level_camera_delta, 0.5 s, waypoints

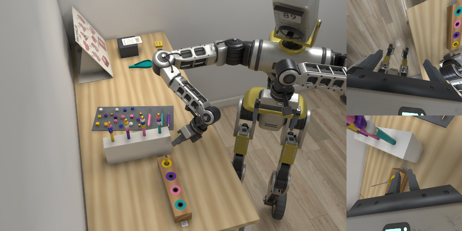R -6 1007 892, -62 78 7, 59 40 70, 20. L 317 773 764, 0 100 0, -96 0 28, 110. Base. Camera 1113, -1 69 72, 100 2 0

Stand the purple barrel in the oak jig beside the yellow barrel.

R533502548459544454500 L500500500 B500500500
